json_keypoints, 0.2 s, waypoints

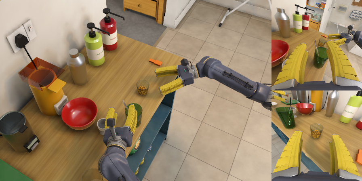R 767 -185 64, 79 55 -28, 58 -82 0, 85. L 808 69 138, 36 -92 -12, -87 -38 32, 61. Camera 509 535 960, 29 -55 -78, -89 -46 0
{"right": {"points": [672.9, -251.2, 97.6, 736.8, -141.7, 64.6, 797.5, -227.9, 64.3]}, "left": {"points": [764.3, 179.4, 152.9, 772.8, 53.1, 151.0, 842.8, 84.0, 125.4]}}

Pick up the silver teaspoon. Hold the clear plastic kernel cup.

{"right": {"points": [676.5, -245.8, 87.3, 741.3, -136.8, 54.3, 801.2, -223.1, 54.2]}, "left": {"points": [765.5, 175.8, 142.5, 775.0, 49.7, 140.7, 844.4, 80.7, 115.7]}}
